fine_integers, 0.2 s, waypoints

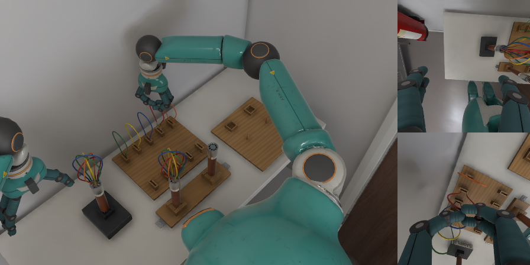R 587 -244 162, 0 1 -100, -90 -44 -1, 0, tips 0 -7 129, 12 4 130, -12 3 130. L 430 209 352, 2 1 -100, 0 -100 -1, 126, tips 0 75 145, 12 -74 147, -12 -74 147. Base. Camera -105 275 1155, 42 -43 -80, -72 -70 0
58657,-24398,16183,-26594,16539,19,0,0,-729,12876,1152,388,13009,-1151,269,12971,42996,20868,35216,-31324,-10,-261,12610,0,7514,14545,1152,-7404,14656,-1152,-7404,14655,0,0,0

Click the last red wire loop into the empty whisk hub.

58656,-24399,20183,-26613,16544,30,0,0,-555,12747,1151,161,12873,-1152,145,12885,43008,20900,35176,-31325,-11,-256,12610,0,7514,14545,1152,-7404,14656,-1151,-7404,14655,-12,-17,0
